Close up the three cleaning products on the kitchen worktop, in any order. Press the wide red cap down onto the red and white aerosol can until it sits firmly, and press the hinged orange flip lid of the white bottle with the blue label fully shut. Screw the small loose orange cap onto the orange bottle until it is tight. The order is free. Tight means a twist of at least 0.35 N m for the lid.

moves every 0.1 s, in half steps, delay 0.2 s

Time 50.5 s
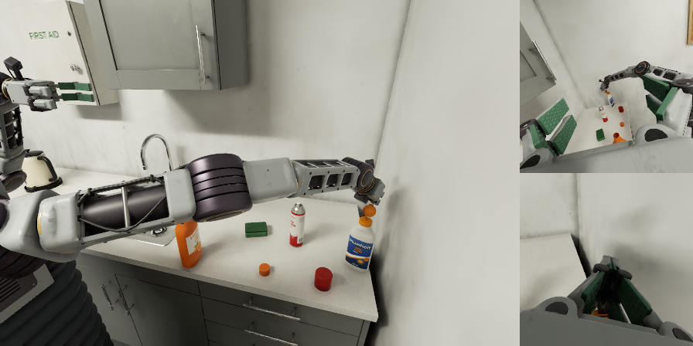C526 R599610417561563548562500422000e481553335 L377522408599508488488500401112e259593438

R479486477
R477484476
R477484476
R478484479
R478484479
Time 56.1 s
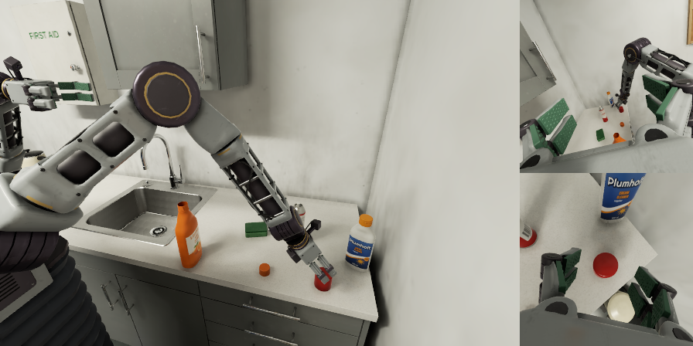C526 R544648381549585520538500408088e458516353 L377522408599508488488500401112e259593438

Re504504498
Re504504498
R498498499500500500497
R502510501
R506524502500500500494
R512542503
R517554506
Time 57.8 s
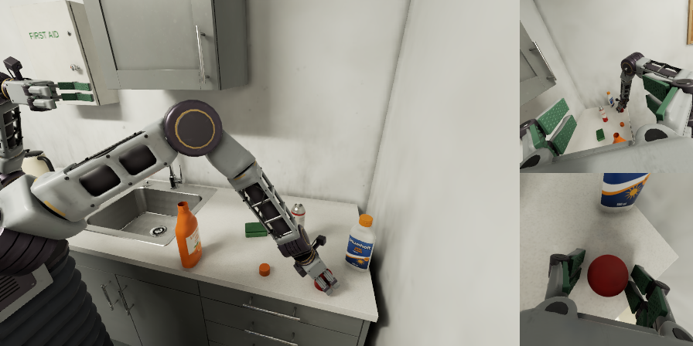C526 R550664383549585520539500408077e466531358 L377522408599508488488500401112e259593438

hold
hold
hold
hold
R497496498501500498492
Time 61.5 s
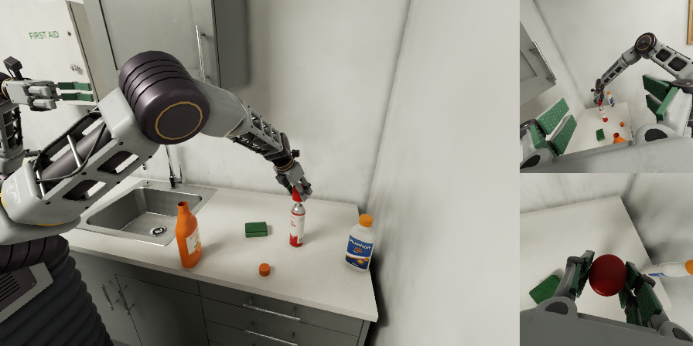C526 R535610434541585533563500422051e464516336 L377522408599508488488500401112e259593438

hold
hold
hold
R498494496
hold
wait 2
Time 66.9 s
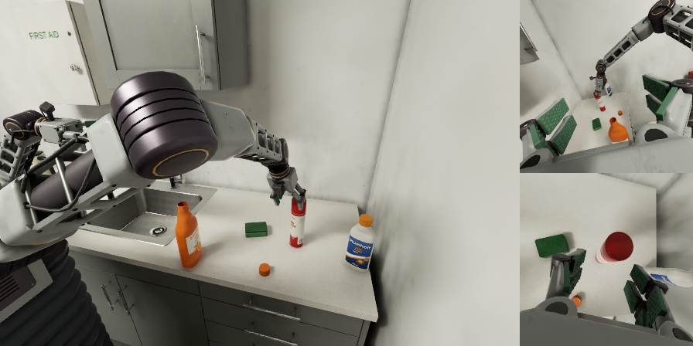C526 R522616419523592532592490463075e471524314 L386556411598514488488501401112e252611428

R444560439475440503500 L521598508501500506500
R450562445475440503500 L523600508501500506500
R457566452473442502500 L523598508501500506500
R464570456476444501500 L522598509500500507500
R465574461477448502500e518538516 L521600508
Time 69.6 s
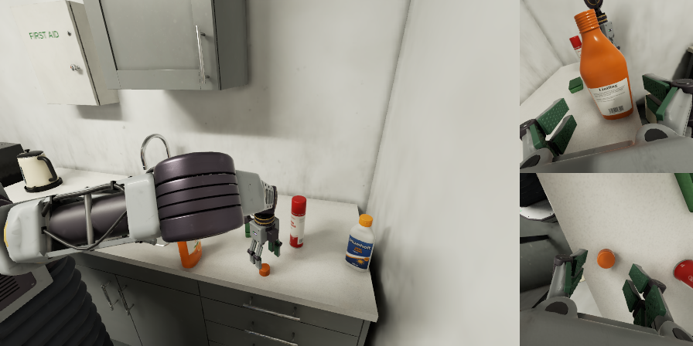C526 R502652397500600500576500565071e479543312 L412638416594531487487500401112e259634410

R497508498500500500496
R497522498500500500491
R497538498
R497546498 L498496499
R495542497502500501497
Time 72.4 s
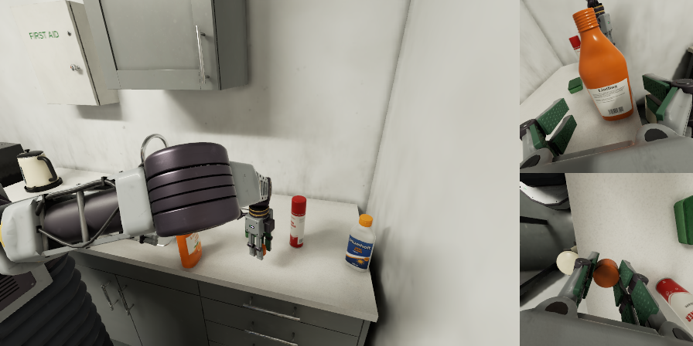C526 R496640399500600500550499586036e477536310 L415639416594530487487500401112e263635410

R463392514498452499500 L551514487
R459394517500452500500 L548512488
R454396521499454502500 L542512489
R442404525499450502500 L534510491
R430418532499444502500 L529508492
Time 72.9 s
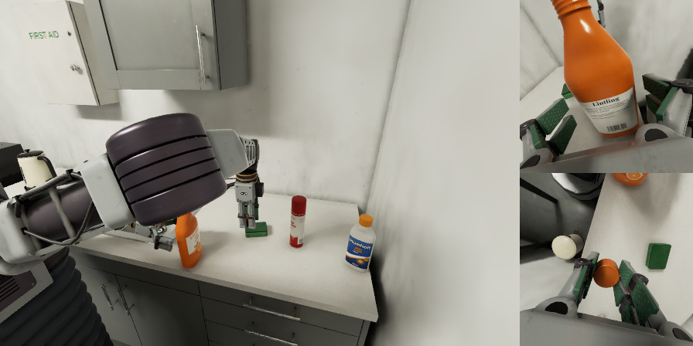C526 R487613404501600501510499599036e473530306 L428644413594530487487500401112e276637409

R416442539499440502500e493476541 L520504494
R406468545500440500500 L513502494
R397488546500444500500 L504500498
R396500548500448500500 L499498497499500502480
R403506545502452501500
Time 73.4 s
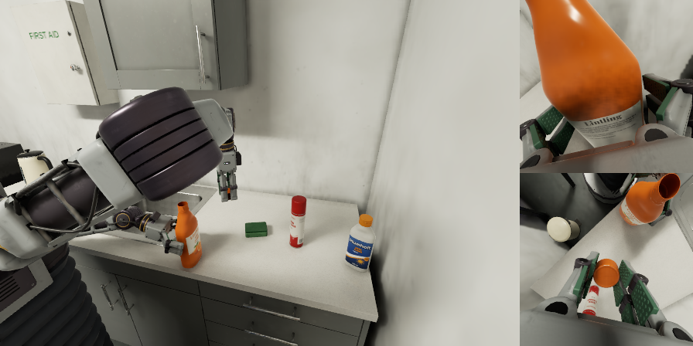C526 R467597414501600500459500591036e471523316 L435646411594530487487500401112e281637408

R410510542501454503500
R422510534501462503500
R436510526502470501500
R452508520503478502500
R467504515502484501500 L498496496501500498491
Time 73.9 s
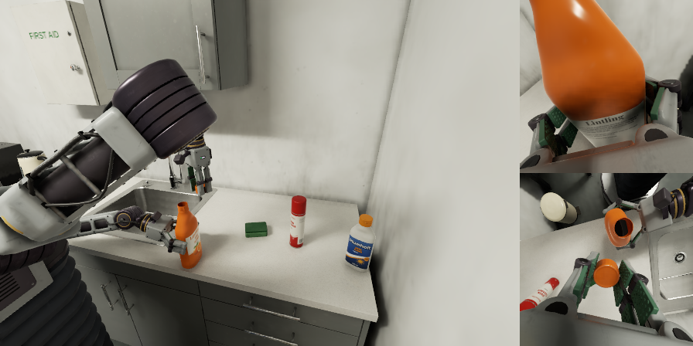C526 R445600425501600499426501568036e467517331 L435646411594531487487500401098e281637408

R482500505
R493498500502498501500
R497498498
hold
hold
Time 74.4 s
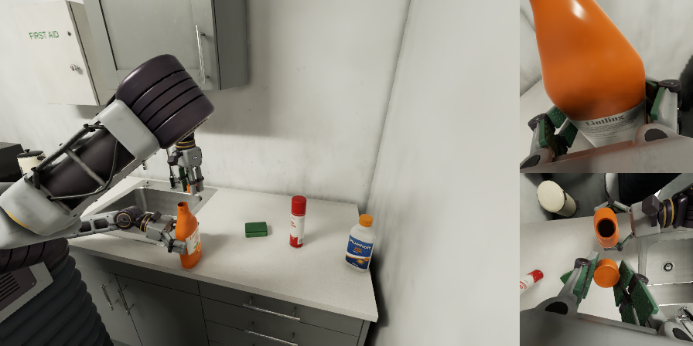C526 R439601428500600500420500560036e466517334 L435646411594531487487500401098e281637407

hold
hold
hold
hold
hold
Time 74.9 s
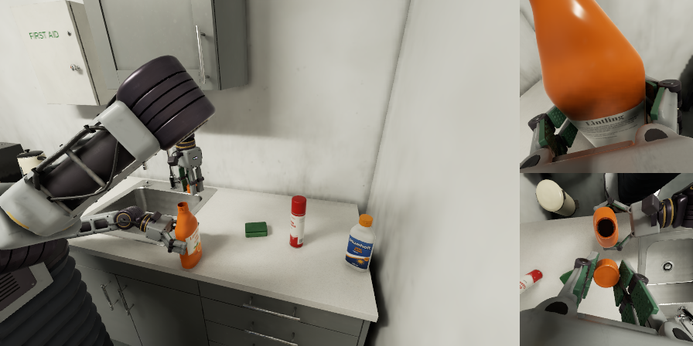C526 R439601428500600500420500560036e466517334 L435646411594531487487500401098e281637407

R494498487
R490498475
R486498463
R482498453
R480498449
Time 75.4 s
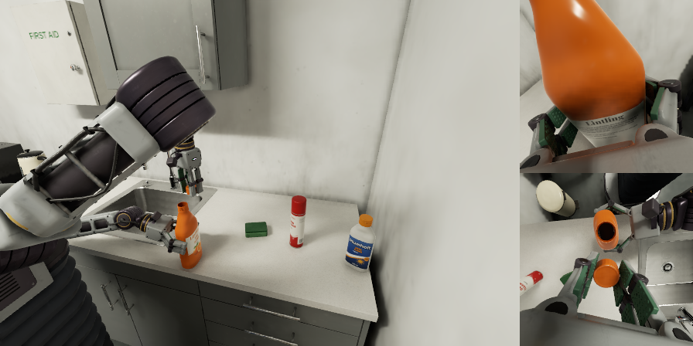C526 R438601425500600501420500560036e467518330 L435646411594531487487500401098e281637407

R482498453497500501500
R484502462
R488506471
R492508483
R495508492
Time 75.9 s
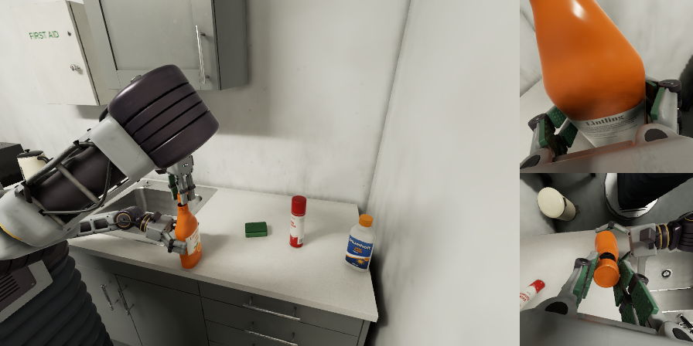C526 R434602413500600500420500560036e470521322 L435646411594531487487500401098e281637408

hold
R498498499
hold
hold
R497498498
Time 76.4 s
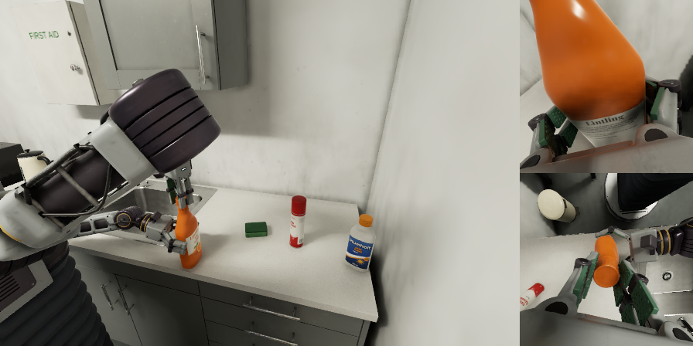C526 R434604412500600500420500560036e470521322 L435646411594531487487500401098e281637408

R495500497
R495502497
R497504498
R497506498
R497506498
R497508498500500500500
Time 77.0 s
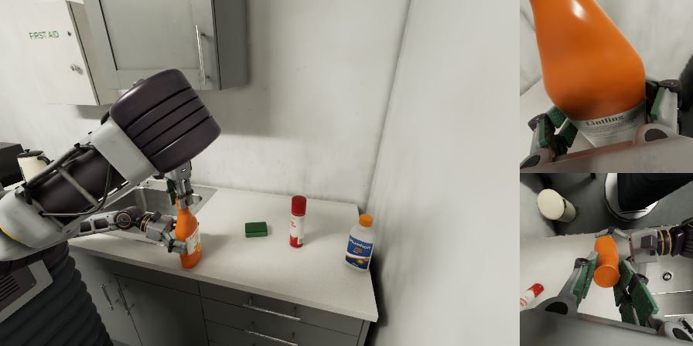C526 R433605412500600500420500560036e470521322 L435646411594531487487500401098e281637408

hold
hold
R498504499
R498502499
R499494502
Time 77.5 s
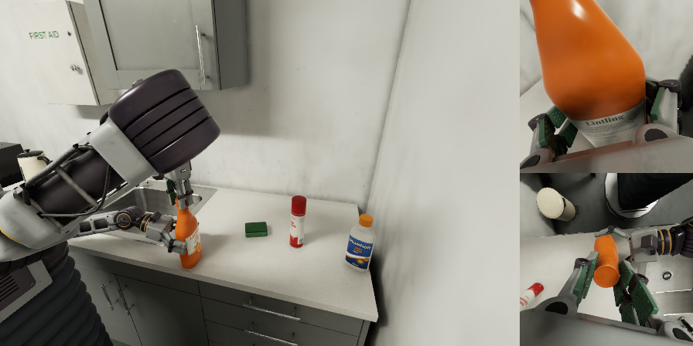C526 R434606412500600500420500560036e470521322 L435646411594531487487500401098e281637408

R498494499
R498498499
R497500501
hold
hold
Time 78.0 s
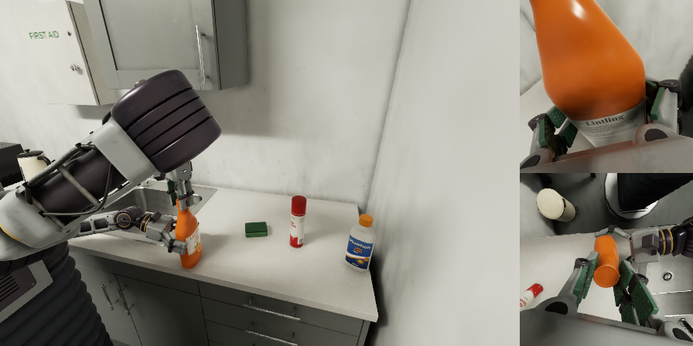C526 R434606413500600500420500560036e470521323 L435646411594531487487500401098e281637408

hold
R498502499
R498510499
R498510499
R498506499
R498502499
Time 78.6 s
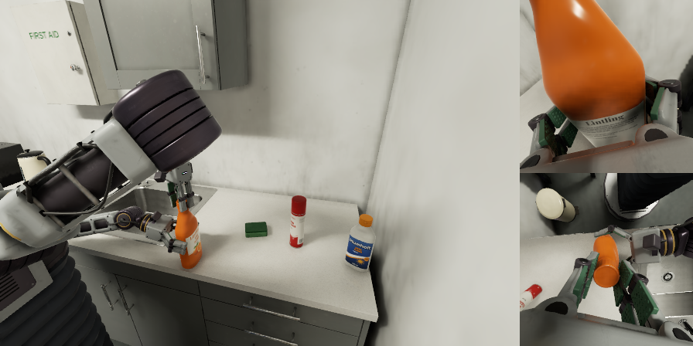C526 R434608413500600500420500560036e470521323 L435646411594531487487500401098e281637408

hold
R498500499501512498500
R498500499501534498500
R498498499500548500500
R498498499500554500500
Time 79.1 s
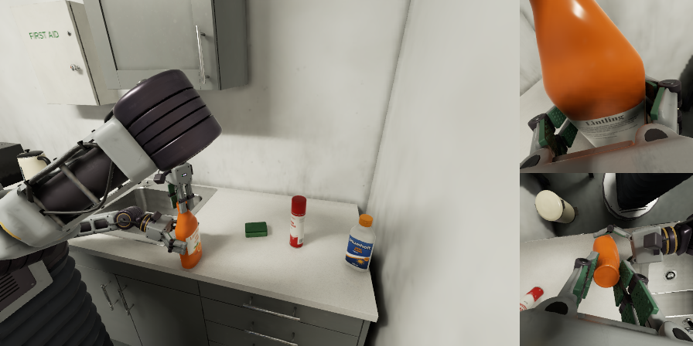C526 R434609413500600500427500569036e469520324 L435646411594531487487500401098e281637408

R498498499501556498500
R498498499501558498500
R498498499501558498500
R498498499501558498500
R498498499501558498500
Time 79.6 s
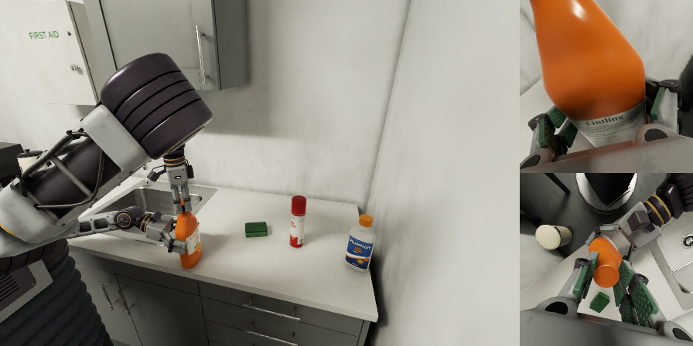C526 R434609413500600500471500596036e466516324 L435646411594531487487500401098e281637408

R500498500501556498500
R500500500500556500500
R500500500501558498500
R498500499501558498500
R498498499501558498500
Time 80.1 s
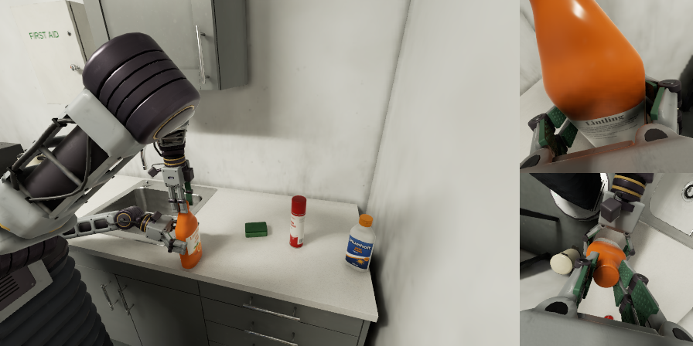C526 R434609413500600500523500597036e462511325 L435646411594531487487500401098e282637408

R500498500501558498500
R500500500501556498500
R500500500501556498500
R500500500501558498500
R500500500501558498500
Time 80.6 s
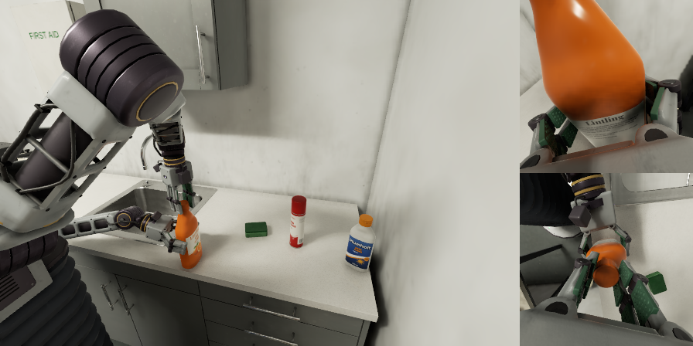C526 R434609413500600500568501573036e457505326 L435646411594531487487500401098e282637408

R498500499501558498500
R498500499501556498500
R500500500501556498500
R500500500501558498500
R500500500501558498500
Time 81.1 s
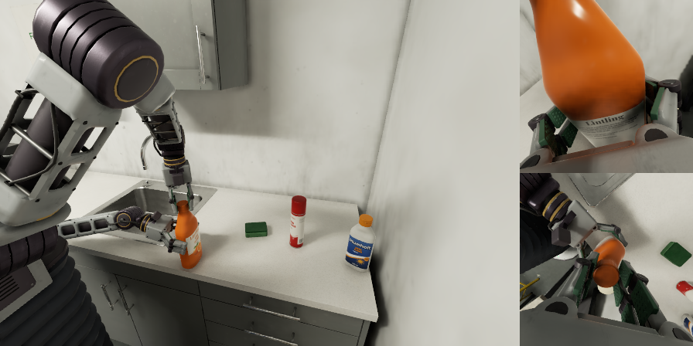C526 R433610413499600500596501529036e450499328 L435646411594531487487500401098e282637408

R500498500502558497500
R500500500501558498500
R500500500501556498500
R500500500502556497500
R500500500501558498500
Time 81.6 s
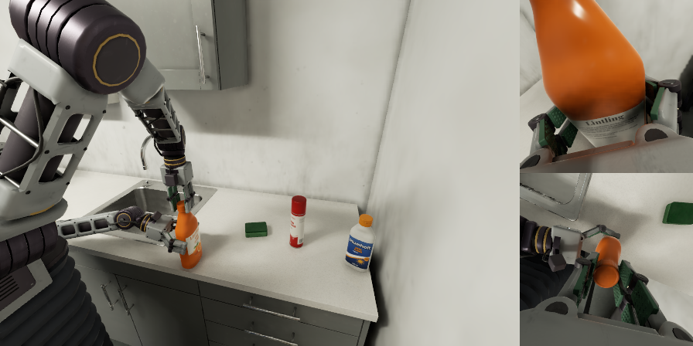C526 R433610413499600500597501477036e446496329 L435646411594531487487500401098e282637408

R500500500501558498500
R500500500501556498500
R498500499499556497500 L497496498
R500500500499558497500
R500500500501558498500
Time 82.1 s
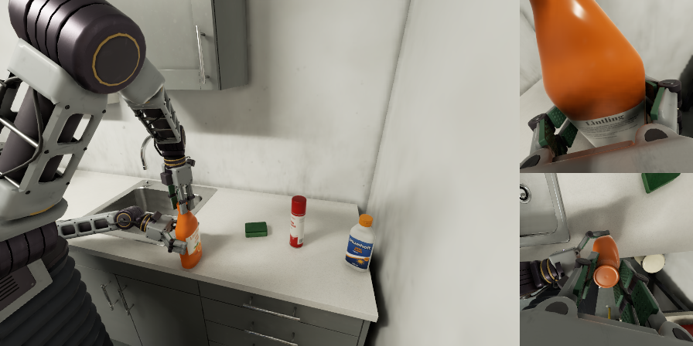C526 R433610413499600500569501427036e446496329 L435646411594531487487499401098e282637408

R501500498501558498500
R498502499499558497500
R498500499499556497500
R498500499499556497500
R501502498501558498500
